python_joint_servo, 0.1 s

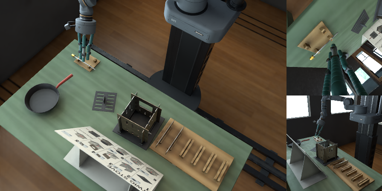R joints 72 -12 69 107 82 39 14, 432 -374 840, 52 21 -83, -13 98 17, 25. Torso joints 865. Base. Camera 970 341 1960, -42 -26 -87, -57 82 3
arm.servo_j([1.248, -0.204, 1.198, 1.870, 1.428, 0.689, 0.250])
arm.gripper.move(0.025)
torso.move(0.865)
base.move(0.000, 0.000, 0.000)

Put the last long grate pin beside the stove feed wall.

arm.servo_j([1.300, -0.155, 1.241, 1.701, 1.168, 0.734, 0.431])
